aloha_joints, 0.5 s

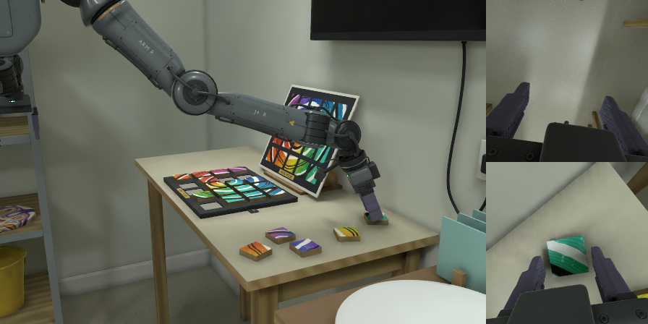R joints -20 33 108 40 -6 -54 20, -200 -864 830, -19 -36 -91, -89 47 0, 62. L joints 27 -12 -48 81 35 -111 14, 457 -78 967, 0 0 -100, 0 -100 0, 94. Torso joints 611. Base. Camera -1032 -129 1246, 88 -40 -26, -42 -91 -1
[0.469, -0.207, -0.831, 1.415, 0.614, -1.945, 0.249, 1.00, -0.352, 0.584, 1.890, 0.706, -0.113, -0.948, 0.356, 0.66, 0.611, 0.000, 0.000, 0.000]

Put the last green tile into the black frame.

[0.470, -0.207, -0.831, 1.415, 0.614, -1.945, 0.249, 1.00, -0.363, 0.612, 1.895, 0.635, -0.108, -0.905, 0.351, 0.47, 0.611, 0.000, 0.000, 0.000]
